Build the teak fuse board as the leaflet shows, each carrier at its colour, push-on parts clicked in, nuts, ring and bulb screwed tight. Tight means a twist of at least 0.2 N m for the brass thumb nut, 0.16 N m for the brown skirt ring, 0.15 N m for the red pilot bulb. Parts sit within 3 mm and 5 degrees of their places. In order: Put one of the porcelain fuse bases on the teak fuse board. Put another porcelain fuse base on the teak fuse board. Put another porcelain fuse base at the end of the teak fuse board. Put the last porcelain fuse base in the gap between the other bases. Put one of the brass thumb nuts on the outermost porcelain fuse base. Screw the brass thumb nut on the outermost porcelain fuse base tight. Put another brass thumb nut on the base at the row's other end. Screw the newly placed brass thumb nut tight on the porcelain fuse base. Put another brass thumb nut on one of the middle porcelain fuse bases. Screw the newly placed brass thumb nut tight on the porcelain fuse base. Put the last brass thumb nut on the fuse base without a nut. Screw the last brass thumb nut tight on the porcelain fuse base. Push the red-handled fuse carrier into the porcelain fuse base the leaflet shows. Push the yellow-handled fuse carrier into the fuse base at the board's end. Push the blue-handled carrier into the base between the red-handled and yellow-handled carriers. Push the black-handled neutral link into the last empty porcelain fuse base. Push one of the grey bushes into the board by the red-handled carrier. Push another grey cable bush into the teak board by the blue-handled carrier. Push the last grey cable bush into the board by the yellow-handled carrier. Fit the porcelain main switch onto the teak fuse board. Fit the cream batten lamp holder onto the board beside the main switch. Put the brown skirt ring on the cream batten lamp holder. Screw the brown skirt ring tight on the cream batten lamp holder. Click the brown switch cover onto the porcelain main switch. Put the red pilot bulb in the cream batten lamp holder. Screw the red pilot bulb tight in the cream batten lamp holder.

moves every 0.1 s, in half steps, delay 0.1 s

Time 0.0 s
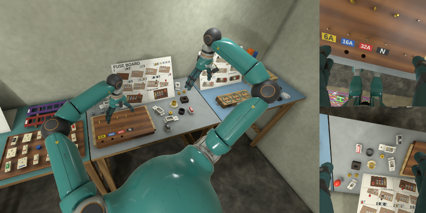C547 R556634414500600499416500446126t500425646i512574647m488574647e601600360 L453682395500600500584500554126t500575645i512426647m488426647e410634335

hold
R500494498 L500492500
R502478496502500500500e496472485 L500476500502500500500e504484497
R502458496e495446475 L500456498e509468493
R503444494504500502500e493430473 L502440498502500502500e513452490
R502444496e491432477 L502442498502500502500e518450488
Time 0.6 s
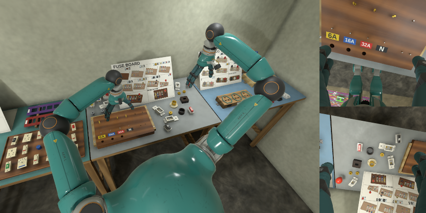C547 R556627413500600501416500446126t500425646i512574647m488574647e601594358 L453675394500600501584500554126t500575645i512426647m488426647e411630334

R502448498e490436481 L502448498e518450486
R500452498e492438483 L500452500e520450484
R500456498502500500500e490438481 L500456500500500500500e524452483
R500460500e486438480 L500460500e527454481
R498468502500500500500e483444488 L500470500e531460482
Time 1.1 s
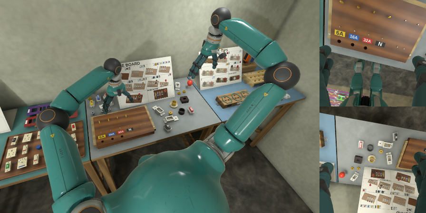C547 R557614413499600502416500446126t500425646i512574647m488574647e598577352 L453661394499600502584500554126t500575645i512426647m488426647e416616330

R495482507498500498500e484456500 L498488502498500498500e536472482
R495500511496500498500e485474510 L498508504496500498500e530492490
R495508511 L498514504496500498500
R497510506498500500500
R500498500
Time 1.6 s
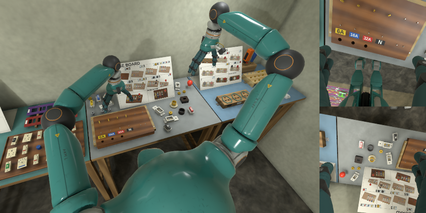C547 R556612414501600499416500446126t500425646i512574647m488574647e594567352 L453661395501600499584500554126t500575645i512426647m488426647e424611327

hold
E501500
E515504
E542513
E571522
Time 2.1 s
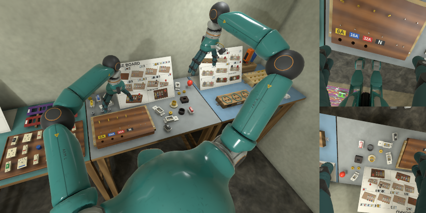C547 R556611414500600499416500446126t500425646i512574647m488574647e594567352 L453660395501600499584500554126t500575645i512426647m488426647e423611327

E588527
E584525
E559518
hold
hold
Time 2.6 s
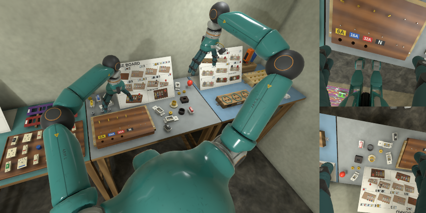C547 R556611414500600500416500446126t500425646i512574647m488574647e594567352 L453660395501600500584500554126t500575645i512426647m488426647e423611327

hold
hold
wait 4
R503498499501496503500
R507498500501492506500
R509498501504490509500
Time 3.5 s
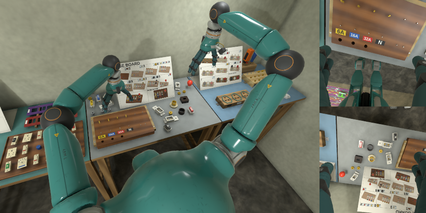C547 R556611414499600500417499445126t500425646i512574647m488574647e595567352 L453659395501600500584500554126t500575645i512426647m488426647e423611327

R512496500504486512500e526510493
R512496500505482515500e533512490
R512496500507478519500e540518493
R510496499509474523500e548524492
R507502500509468523500e548532500
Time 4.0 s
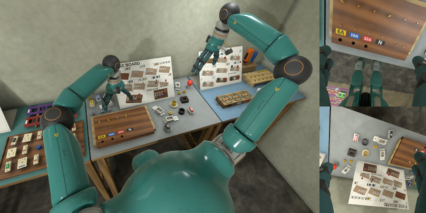C547 R558610414487599503426492433126t500425646i512574647m488574647e603571350 L453659395500600500584500554126t500575645i512426647m488426647e423611327

R503502502511464524500e550538504
R498504503514462526500e549542505
R493510503514460526500
R490516501517456522500e542552515
R489520502518454521500
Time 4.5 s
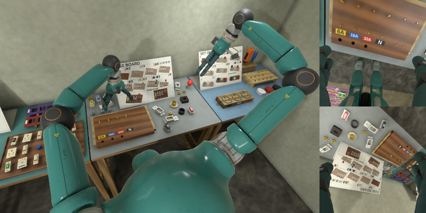C547 R558611415463593505455487412126t500425646i512574647m488574647e616582351 L453660394501600500584500554126t500575645i512426647m488426647e423611327

R486530503516452515500
R485544505516452508500e521558535
R485554505515452502500e516560539
R483562504515450495500e505554544
R483566501514448490500e495544544
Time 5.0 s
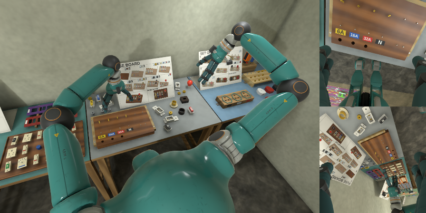C547 R553622416451587498504500400126t500425646i512574647m488574647e623599361 L453660395501600500584500554126t500575645i512426647m488426647e423611327

R479570499512448484500e490540546
R475570498514448483500e481536548 L500502500
R469560499515446481500e474528548
R467558500513446480500e466522549
R461546501515446481500e459514545
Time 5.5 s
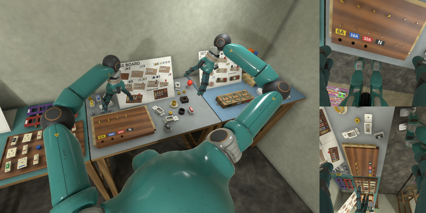C547 R547640415468594489552508415126t500425646i512574647m488574647e617608374 L453659395500600500584500554126t500575645i512426647m488426647e423611327

R460544503515448481500e456508546
R457538504516450482500e458504540
R456534505515454484500e456498536
R458530506512458484500e454500535
R462520507513464487500e459494526
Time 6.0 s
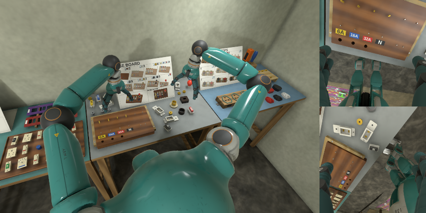C547 R538650416487599491584506446126t500425646i512574647m488574647e608609383 L453660395501600499584500554126t500575645i512426647m488426647e423611327

R467520507510468488500e462494523
R472516506508474491500e468492517
R479510503507480493500e479494510
R487506501506486494500e486498507
R494502501e493498503
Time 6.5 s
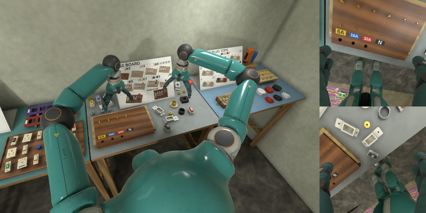C547 R530655418499600498596501471126t500425646i512574647m488574647e598607389 L453659395500600500584500554126t500575645i512426647m488426647e423611327

R497500501
R500500500500500500500
hold
R500500500
R498504499500498500500t500506500i500494500m500494500 L498500496t500494500i500506500m500506500
R498520499500492500500t500512500i500488500m500488500 L489502484500498500500t500488500i500512500m500512500
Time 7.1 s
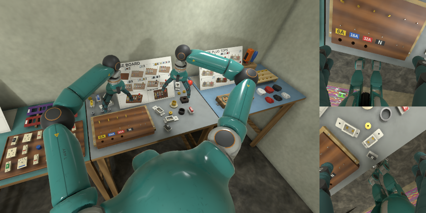C547 R529655418500600500597500474126t500425646i512574647m488574647e597607390 L453659395501600500584500554126t500575645i512426647m488426647e423611327

R497540501500486500500t500511500i500489500m500489500 L475504465500494500500t500488500i500512500m500512500
R496562500500476500500t500509499i500490499m500490499 L461508442500490500500t500490500i500511500m500511500
R494582498500468500500t500507500i500489500m500489500 L449510424500488500500t500493500i500511500m500511500
R494602498502460501500t500506500i500489500m500489500 L439512409500486500500t500495500i500511500m500511500
R497610498502456501500t500506500i500488500m500488500 L433512400500484500500t500495500i500511500m500511500
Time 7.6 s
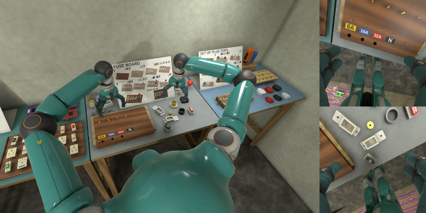C547 R528668418500600500600500491100t500440646i512557647m488557647e598611391 L445661383500600500581500559100t500560646i512443647m488443647e410611318

R497608498500458500500t500507500i500489500m500489500 L429512395498484499500t500494500i500511500m500511500
R494598498500462500500t500507500i500496500m500496500e491532511 L429512393498484499500t500492500i500511500m500511500
R496580500502470501500t500508500i500496500m500496500e490524508 L429514395498484499500t500492500i500511500m500511500
R498560499502478501500t500508500 L429512395498484499500t500491500i500511500m500511500
R498540499500486500500t500503500i500494500m500494500 L429512395497484501500t500491500i500505500m500505500
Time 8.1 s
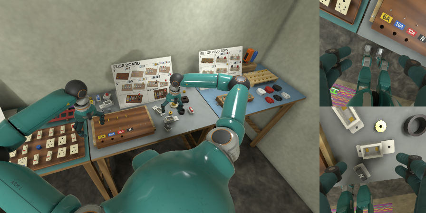C547 R526695417500600500596500527078t500450646i512545647m488545647e596621393 L427664355500600501571499570074t500550646i512459647m488459647e389613290

R498524499t500497500i500499500m500499500 L430514394497484501500t500491500i500505500m500505500
R500508500t500502500 L429514395500484500500t500491500
Rt500512499i500492499m500492499 L429512395500484500500t500499499
Rt500501500i500501500m500501500 L430514394497484501500t500490498i500510498m500510498e506482371
Rt500500499 L429514395497484501500t500496500i500501500m500501500
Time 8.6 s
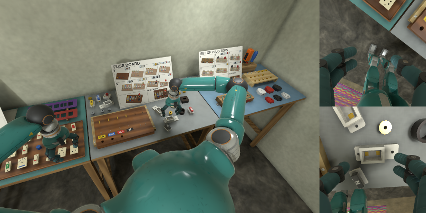C547 R526701417500600500594500533068t500456646i512541647m488541647e595623394 L408668327500600501560499580055t500538646i512467647m488467647e382612256

Rt500497500 L431514396498486499500t500490499i500505499m500505499
L431512396500484500500t500500501i500496501m500496501
L435516401500484500500
L440518412500486500500
L452518431499490502500i500498500m500498500
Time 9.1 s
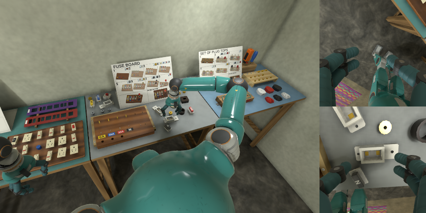C547 R526700417500600500594500533069t500456645i512543647m488543647e595623394 L389672299500600501547499588046t500532646i512469647m488469647e391607224

L466518450499492502500
L479516470
L489512484
hold
hold
